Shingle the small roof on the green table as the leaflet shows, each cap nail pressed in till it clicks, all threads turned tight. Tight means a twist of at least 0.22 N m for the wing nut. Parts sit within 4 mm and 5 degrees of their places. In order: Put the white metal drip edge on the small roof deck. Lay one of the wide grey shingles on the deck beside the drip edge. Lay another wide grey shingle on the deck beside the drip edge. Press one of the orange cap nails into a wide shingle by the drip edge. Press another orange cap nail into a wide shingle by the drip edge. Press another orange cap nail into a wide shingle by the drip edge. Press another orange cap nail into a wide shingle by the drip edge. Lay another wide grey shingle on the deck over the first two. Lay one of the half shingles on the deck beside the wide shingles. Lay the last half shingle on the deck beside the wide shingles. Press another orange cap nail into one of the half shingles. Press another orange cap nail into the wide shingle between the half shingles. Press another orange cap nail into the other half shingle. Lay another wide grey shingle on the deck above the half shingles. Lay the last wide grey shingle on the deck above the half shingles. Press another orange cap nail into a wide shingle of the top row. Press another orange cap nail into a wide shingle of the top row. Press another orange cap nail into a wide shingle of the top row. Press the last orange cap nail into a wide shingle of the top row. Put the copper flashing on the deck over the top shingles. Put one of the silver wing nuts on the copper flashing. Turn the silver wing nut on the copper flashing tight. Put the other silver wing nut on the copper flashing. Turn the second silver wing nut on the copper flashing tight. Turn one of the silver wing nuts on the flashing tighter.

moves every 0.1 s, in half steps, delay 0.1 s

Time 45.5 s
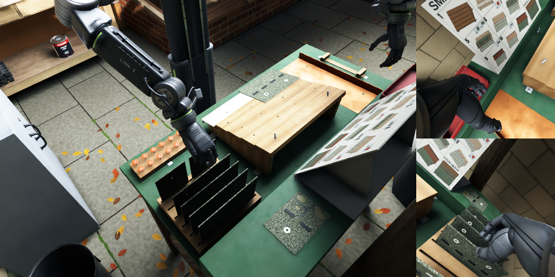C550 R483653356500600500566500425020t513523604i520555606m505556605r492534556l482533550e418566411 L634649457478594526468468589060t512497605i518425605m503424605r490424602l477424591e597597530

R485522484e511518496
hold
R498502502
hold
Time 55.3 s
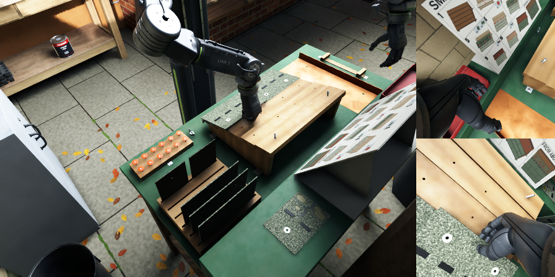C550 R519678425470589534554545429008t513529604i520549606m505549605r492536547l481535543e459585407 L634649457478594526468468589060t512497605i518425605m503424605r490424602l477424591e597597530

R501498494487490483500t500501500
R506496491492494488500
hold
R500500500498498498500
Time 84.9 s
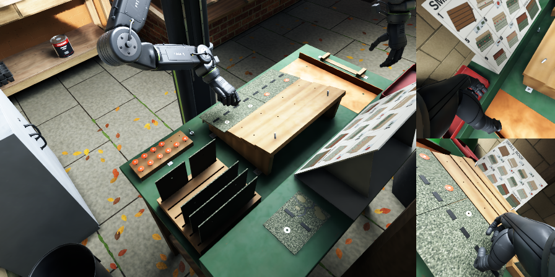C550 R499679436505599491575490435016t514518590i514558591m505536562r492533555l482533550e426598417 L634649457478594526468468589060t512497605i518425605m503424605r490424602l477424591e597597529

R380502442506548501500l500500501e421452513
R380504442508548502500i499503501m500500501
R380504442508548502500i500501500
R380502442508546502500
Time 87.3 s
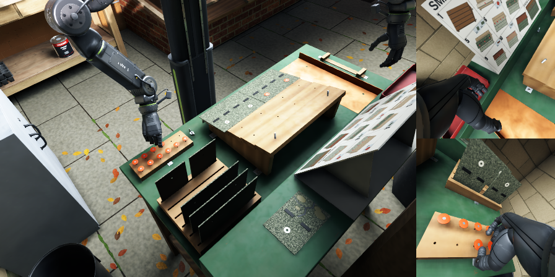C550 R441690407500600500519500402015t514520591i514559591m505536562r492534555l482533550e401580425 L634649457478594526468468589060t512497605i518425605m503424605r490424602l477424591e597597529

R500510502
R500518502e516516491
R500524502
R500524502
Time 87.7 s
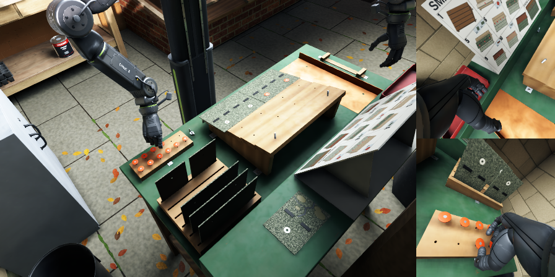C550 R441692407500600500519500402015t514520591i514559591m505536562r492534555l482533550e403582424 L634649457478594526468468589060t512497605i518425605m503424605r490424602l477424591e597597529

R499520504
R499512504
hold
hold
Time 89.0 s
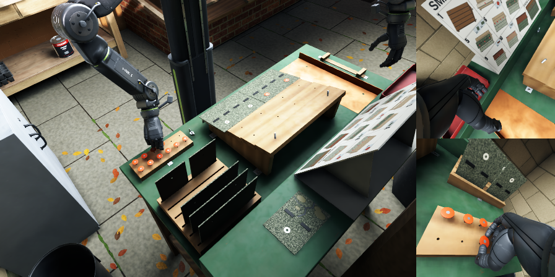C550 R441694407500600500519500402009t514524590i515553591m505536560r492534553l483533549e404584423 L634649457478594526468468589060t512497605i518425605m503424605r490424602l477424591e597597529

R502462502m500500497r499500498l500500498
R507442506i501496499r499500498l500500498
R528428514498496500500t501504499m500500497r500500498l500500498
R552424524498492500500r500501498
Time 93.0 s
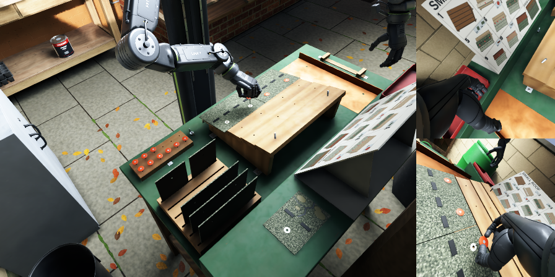C550 R524676442512598485594484470009t515524591i515553592m505537555r492536549l482535544e442602415 L634649457478594526468468589060t512497605i518425605m503424605r490424602l477424591e597597530

R500512500
R500510500
R500508500
R500508500
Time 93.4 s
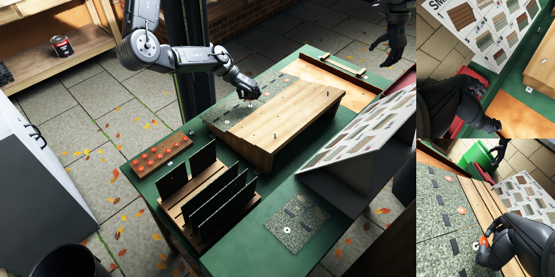C550 R524678442512598485594484470009t514524591i515553592m505537555r492536549l482535544e443603415 L634649457478594526468468589060t512497605i518425605m503424605r490424602l477424591e597597530

R500508500
R498508500
R498506502
hold
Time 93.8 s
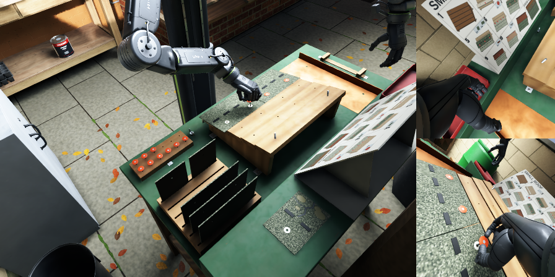C550 R524680442512598485594484470009t514524591i515553592m505537555r492536549l482535544e443603416 L634649457478594526468468589060t512497605i518425605m503424605r490424602l477424591e597597530

hold
hold
R500510500m500500501r500499501l500500501
R500520498m500499502l500499502e512504501
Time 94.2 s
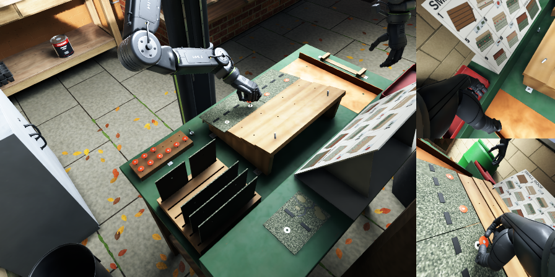C550 R524680442512598485594484470009t514524591i515553592m505537555r492535549l482534544e443604416 L634649457478594526468468589060t512497605i518425605m503424605r490424602l477424591e597597530

R501528496t501506497m500499503r500499502
R501532496
R501530496r500500502l501500501
R501532496t501505498m500500501
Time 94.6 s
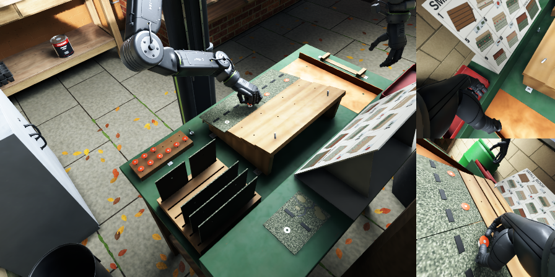C550 R525684441513598485594483470008t514525590i515554591m505536558r492535551l482534546e445605416 L634649457478594526468468589060t512497605i518425605m503424605r490424602l477424591e597597529

R501528496
Rm500500501l500500501
R498516498t500504499i500494499
hold
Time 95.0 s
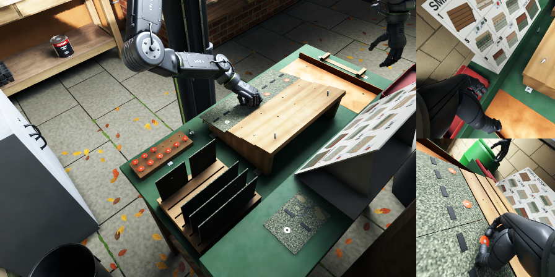C550 R525685441513598485594483470008t514525589i515554590m505536559r492535552l482534547e445606417 L634649457478594526468468589060t512497605i518425605m503424605r490424602l477424591e597597529

hold
R498508498t500502500i500497500
R498502500t501500500i500499500
R498498500t500499500i500501500
Rt500498500i500502500
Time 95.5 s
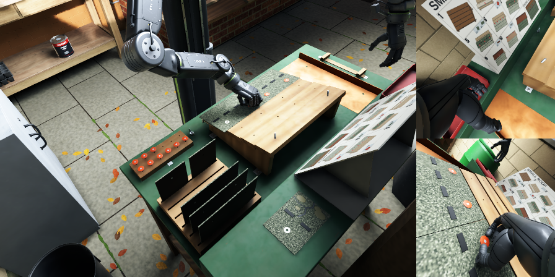C550 R525685441512598486594484470008t514524589i515554590m505536559r492535552l482534547e445606417 L634649457478594526468468589060t512497605i518425605m503424605r490424602l477424591e597597529

R496496501t500497501i500503501
R496494501t500496501i500505501
R495490503t499492501i499508501m500500501r500500501l500500501
R495484503502502500500m500500502r500500502
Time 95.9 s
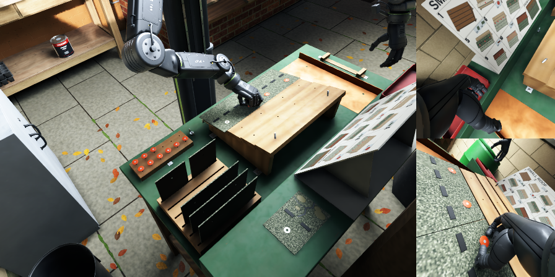C550 R525685441512598485594484470015t514520590i515559591m505536559r492535552l482534547e444605417 L634649457478594526468468589060t512497605i518425605m503424605r490424602l477424591e598597530

R485472501502504500500t500496500m500500503r500499502l500499502
R468464495502510500500t501503500i500498500m500500503r500499503l500499502
R442466483504520501500t500505499i500495499m500500501r500499501e451472491
R417476469506530499500t500501500i500499500m500500501r500500501e431470497
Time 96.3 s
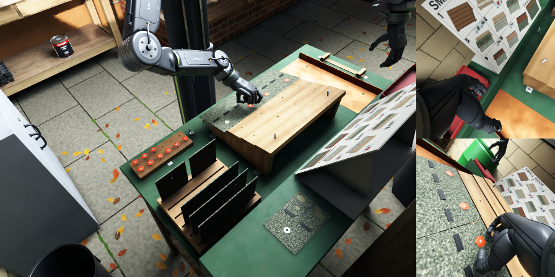C550 R522680441511598486593485466019t514517590i514561591m505536562r492534555l482533550e440602415 L634649457478594526468468589060t512497605i518425605m503424605r490424602l477424591e597597530

R397488456506538499500t500503499i500496499e418466502
R384496449508542502500t501509498i502491497m500500498r500500498l501501498e412464509
R379502446508544502500t500500501i500499500m500501500r499500500l501500500e413462513
R379502446508546502500t500498501i499503502r500500501e417458514
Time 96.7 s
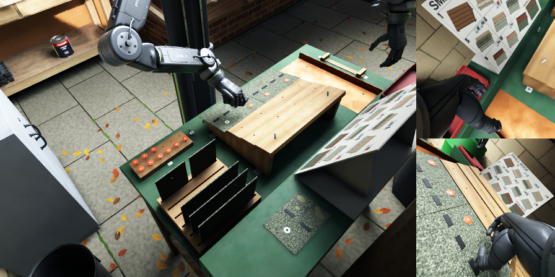C550 R502678432508599489582487444008t514524589i515554589m505536561r492534554l482533549e425596416 L634649457478594526468468589060t512497605i518425605m503424605r490424602l477424591e597597530

R379504446508546502500m500500501l500500501
R379502446507546504500
R379502446507546504500
R379502446507546504500
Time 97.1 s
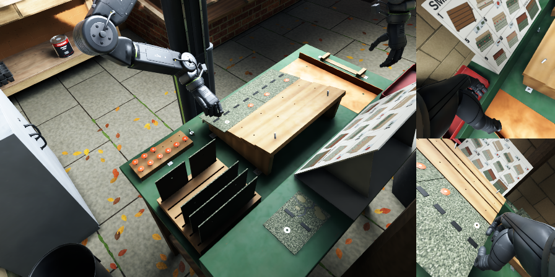C550 R481679423504600492564491423015t514520590i514559592m505537562r492534556l482533550e412588420 L634649457478594526468468589060t512497605i518425605m503424605r490424602l477424591e598597529

R379502446508546502500
R379502446508546502500
R379504446508546502500
R381504447508546502500
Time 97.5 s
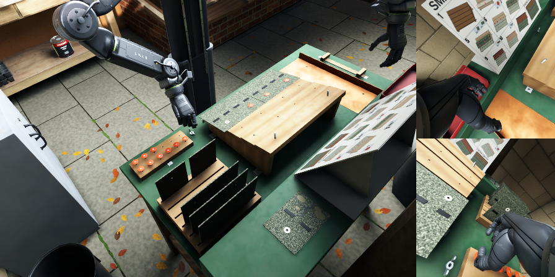C550 R461679413502600496541496409015t514520590i514559592m505537562r492534556l482533550e403580423 L634649457478594526468468589060t512497605i518425605m503424605r490424602l477424591e597597529

R381512447507540504500
R384520449505532503500
R397534454503522503500
R414544464
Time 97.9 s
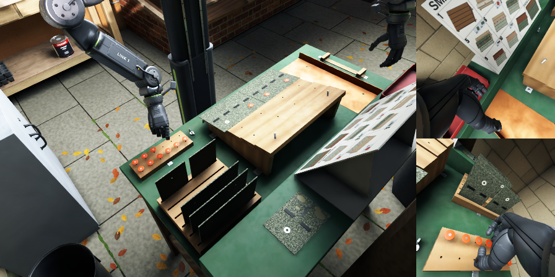C550 R442683404500600500521500402015t514520590i514559592m505537562r492534556l482533550e398574426 L634649457478594526468468589060t512497605i518425605m503424605r490424602l477424591e597597529

R440542476
R464534488
hold
R496508501
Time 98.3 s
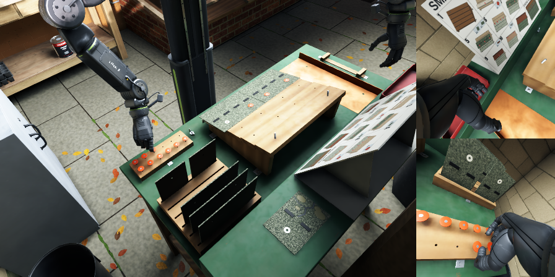C550 R434689401500600501519501402015t514520590i514559592m505537562r492534556l482533550e399577426 L634649457478594526468468589060t512497605i518425605m503424605r490424602l477424591e597597529

hold
hold
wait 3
R502498502
hold
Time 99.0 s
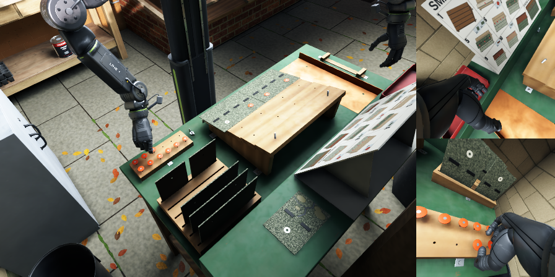C550 R434689401499600500519501402015t514520590i514559592m505537562r492534556l482533550e399577426 L634649457478594526468468589060t512497605i518425605m503424605r490424602l477424591e597597529

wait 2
R500504502
R500510502
R499520504e514516491
R499526504498502500500
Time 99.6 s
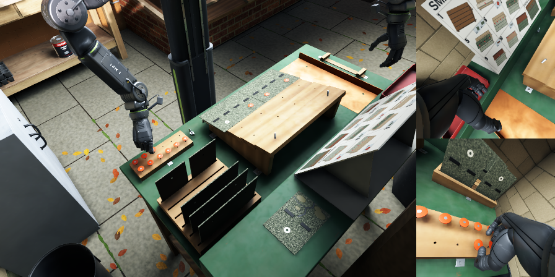C550 R434692401500600501519501402015t514520590i514559592m505537562r492534556l482533550e400578425 L634649457478594526468468589060t512497605i518425605m503424605r490424602l477424591e597597529

R499526504
R499520504
hold
R500504502500500500500
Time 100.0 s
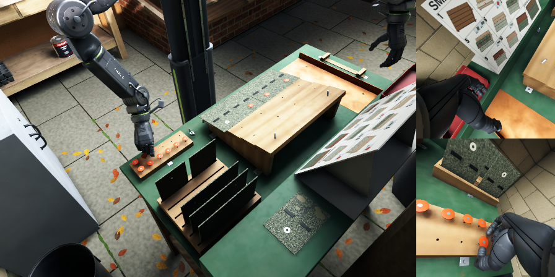C550 R434695401500600500519500402015t514520590i514559592m505537562r492534556l482533550e402581424 L634649457478594526468468589060t512497605i518425605m503424605r490424602l477424591e597597529

hold
Rt500502500i500497500
Rt501505500i501495500
Ri501495500
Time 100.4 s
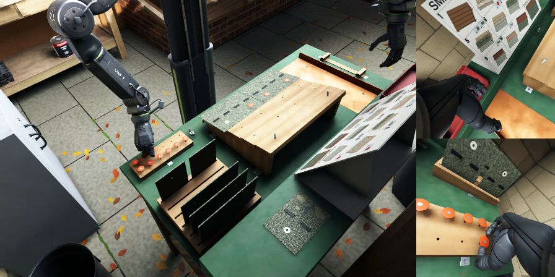C550 R434695401500600500519500402011t514522590i514556592m505536562r492534556l482533550e402582424 L634649457478594526468468589060t512497605i518425605m503424605r490424602l477424591e597597529

Ri501495500
Rt500499500i500498499
Rt499500499i500497498r500500499
R500498502t499502499i500497498m500500497r500500497l500500498
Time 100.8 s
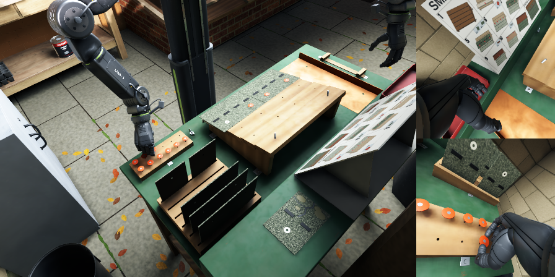C550 R434695401500600500519500402010t514523590i515553591m505536562r492534555l482533550e402582424 L634649457478594526468468589060t512497605i518425605m503424605r490424602l477424591e597597529

R500492502t500504499i500496499
R500480502
R502460502m500500497r500500498l501500498
R507440506t501504498i501496499r500500498
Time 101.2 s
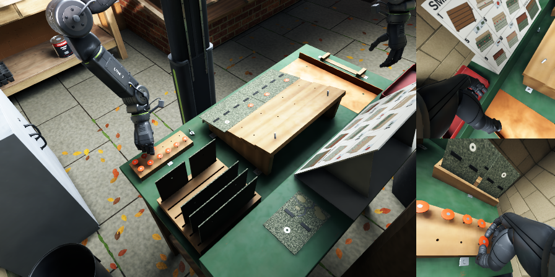C550 R434691401500600500519500402008t514524591i515552591m505537558r492534552l482533547e401579425 L634649457478594526468468589060t512497605i518425605m503424605r490424602l477424591e597597529

R530426513500496500500m500500497r500500498l500500498
R557424521498490498500t501504498r500500498l500500498
R582434529497480497500
R595450534493470496500
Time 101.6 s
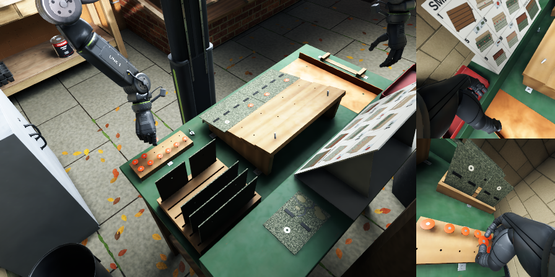C550 R441680404500600499523499403008t515524590i515553592m505537556r492534550l482533545e397572426 L634649457478594526468468589060t512497605i518425605m503424605r490424602l477424591e597597529

R602466537490462498500
R608476539489458495500m500501499r499501499l500501499
R610478539489456495500
R610480539489454495500
